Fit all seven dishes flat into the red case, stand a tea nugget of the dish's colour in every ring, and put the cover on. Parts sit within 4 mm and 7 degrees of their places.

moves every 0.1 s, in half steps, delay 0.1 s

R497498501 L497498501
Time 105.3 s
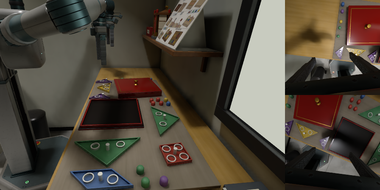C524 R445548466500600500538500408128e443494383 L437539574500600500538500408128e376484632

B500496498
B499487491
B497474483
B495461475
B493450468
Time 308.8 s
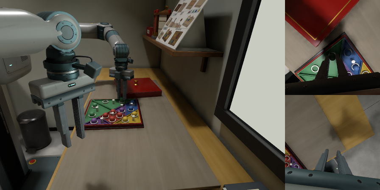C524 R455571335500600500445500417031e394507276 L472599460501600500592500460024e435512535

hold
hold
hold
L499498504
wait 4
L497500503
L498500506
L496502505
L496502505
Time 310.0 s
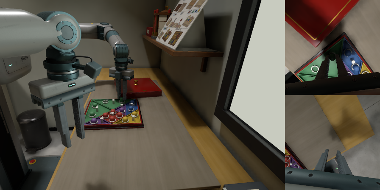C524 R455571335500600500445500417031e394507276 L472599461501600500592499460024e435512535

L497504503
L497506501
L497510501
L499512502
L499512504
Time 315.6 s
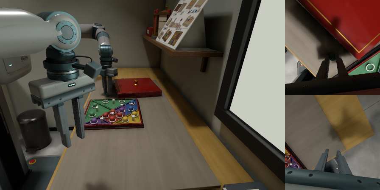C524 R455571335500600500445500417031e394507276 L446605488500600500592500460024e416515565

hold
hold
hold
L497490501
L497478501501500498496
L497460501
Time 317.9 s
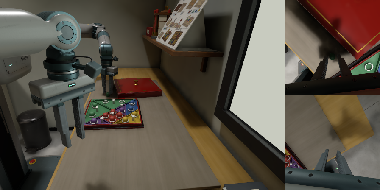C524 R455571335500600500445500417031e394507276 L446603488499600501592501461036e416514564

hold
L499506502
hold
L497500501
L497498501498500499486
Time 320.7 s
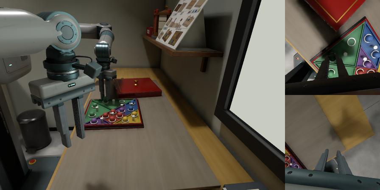C524 R455571335500600500445500417031e394507276 L448599458499600500592501460024e433513540

L498504499
L498504499
L497504501
L497506501
L497508501
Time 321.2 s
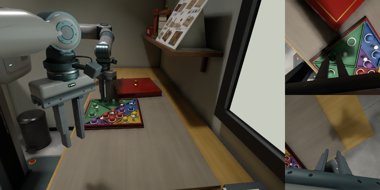C524 R455571335500600500445500417031e394507276 L449600458499600500592501460024e433514539

L499510502
L499510502
L497498501
hold
hold
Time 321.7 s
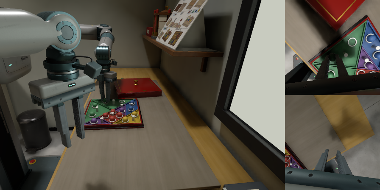C524 R455571335500600500445500417031e394507276 L448602458499600500592501460024e433515539

hold
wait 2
L499494502
L499490502
L499488502
L497488501
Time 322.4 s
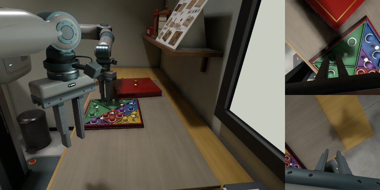C524 R455571335500600500445500417031e394507276 L449601458499600500592501460024e433514539

hold
hold
hold
hold
L497488501
L497476501
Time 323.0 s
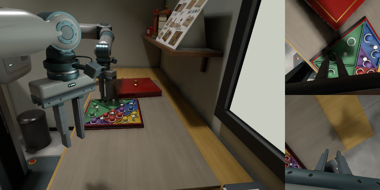C524 R455571335500600500445500417031e394507276 L449599458499600500592501460024e433513539

L497462501
L499456504
L498464512
L497478527
L494496561
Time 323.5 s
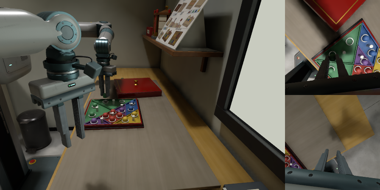C524 R455571335500600500445500417031e394507276 L449593458499600500592501460024e432510540

L490510598
L488532629e434514609
L486550641e426522612
L489554621
L491546590
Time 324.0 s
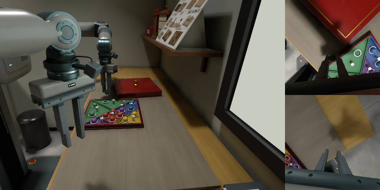C524 R455571336500600500445500417031e394507276 L447596477500600500592500460024e423511556

L493528552
hold
hold
hold
hold
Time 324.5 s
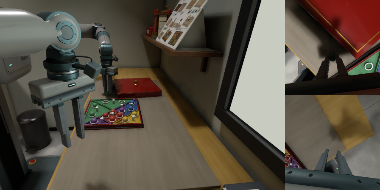C524 R455571335500600500445500417031e394507276 L446603488499600500592501460024e416514565

L499500502
L499504502
L497508501
L497512501
L498514499
L498514499
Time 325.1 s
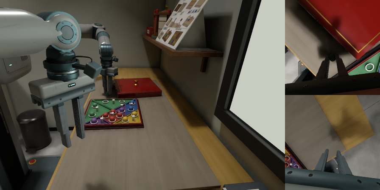C524 R455571335500600500445500417031e394507276 L446604488499600500592501460024e416515564

L497512501
hold
hold
hold
hold
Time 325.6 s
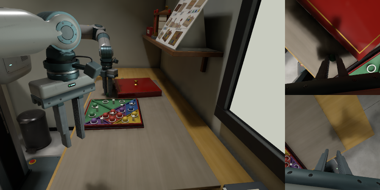C524 R455571335500600500445500417031e394507276 L446606488499600500592501460024e416516564

hold
L497500501500500500516
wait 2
L500498500
L500496500
L499484502
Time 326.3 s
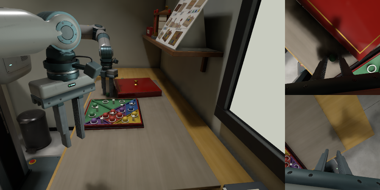C524 R455571335500600500445500417031e394507276 L446606488499600500592501460040e416516564

L497470501498500499496
L497450501
L497440501
L499446502501498498500
L499466504
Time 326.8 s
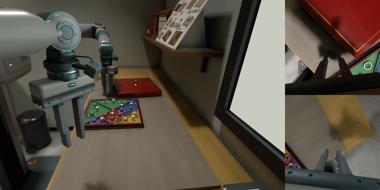C524 R455571335500600500445500417031e394507276 L446600488500600500592500460036e415513565

hold
L499496504
L497502501
L497502501
hold
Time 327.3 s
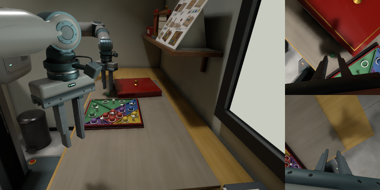C524 R455571335500600500445500417031e394507276 L446596488500600500592500461036e415511565

hold
L497510501
L496520501500502500500
L496534501
L497538501e503520497
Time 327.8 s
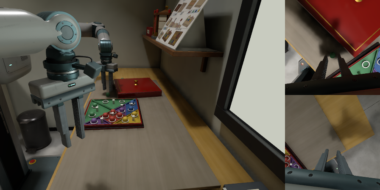C524 R455571335500600500445500417031e394507276 L446598488500600500592500461036e415512565

L497538501e503520497
L497532501e504516495
L497524501
hold
hold
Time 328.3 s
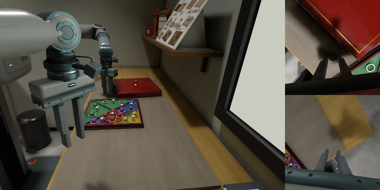C524 R455571335500600500445500417031e394507276 L446605488500600500592500460036e416515565

L497502501
L497500501500500500486
hold
hold
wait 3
L499484497
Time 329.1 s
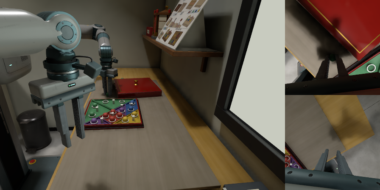C524 R455571335500600500445500417031e394507276 L446606488500600500592500460024e416516564

L499468491
L501444471
L503430446
L505434415
L507452391e567470409
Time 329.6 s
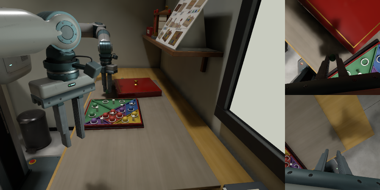C524 R455571336500600500445500417031e394507276 L446597483500600500592500460024e418512562

Re504500501 L507484380
L507514386
L503532410
L502532437
L501522465499498497500
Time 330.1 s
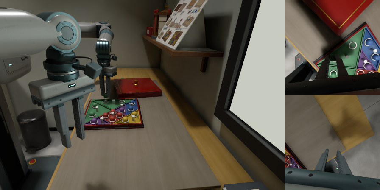C524 R455572335500600500445500417031e394507276 L448597462499600501592501460024e430511544

hold
hold
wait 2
L497500501
L497502501
L497504501
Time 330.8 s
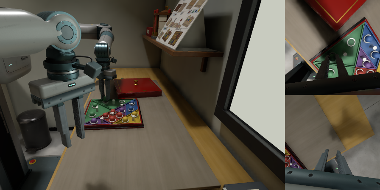C524 R455571335500600500445500417031e394507276 L449599458500600500592500461024e433514540

L497504501
hold
hold
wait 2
L497502501
L497504501
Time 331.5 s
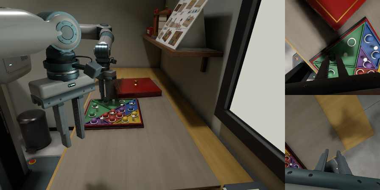C524 R455571335500600500445500417031e394507276 L449600458500600500592500461024e433514540

L497508501
L497508501
L497510501
L497510501
hold
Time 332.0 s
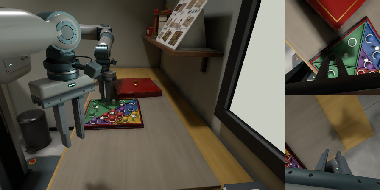C524 R455571335500600500445500417031e394507276 L448601458500600500592500461024e433515539

hold
hold
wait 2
L497500501499500502507
hold
hold
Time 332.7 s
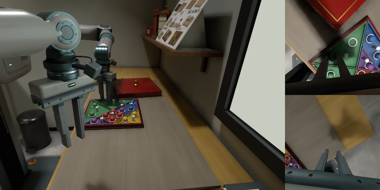C524 R455571335500600500445500417031e395507276 L448603458500600500592500461031e433516539

hold
L497490501
L497478501
L499462508
Re502500501 L501444522e492460518
L505442548501500498505e479458544
